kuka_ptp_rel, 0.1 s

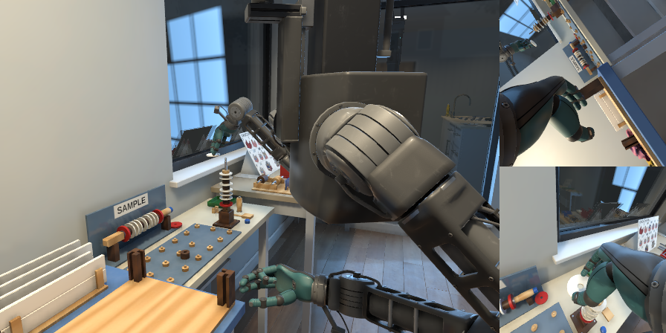R joints -32 35 74 130 39 -97 60, 259 -660 323, 39 4 -92, 14 -99 1, 24, tips 15 20 124, 15 72 125, 7 45 63, -10 43 56. L joints -44 35 -57 125 -126 -45 21, 188 42 129, 97 23 -2, -23 97 -1, 45, tips 15 -17 124, 24 -77 126, 7 -77 125, -10 -40 66. Torso joints 372. Base. Camera 262 689 557, -11 -97 -22, -99 11 0

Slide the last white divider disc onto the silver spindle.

R: PTP_REL {A1 -0.33, A2 -1.09, A3 3.46, A4 -2.38, A5 4.37, A6 1.08, A7 -6.97}
R: GRIP(8.5)
R: SET_thumb({thumb_x 0.4, thumb_y 2.1, thumb_z -0.5})
R: SET_index({index_x 0.7, index_y -2.4, index_z -0.5})
L: GRIP(45.2)
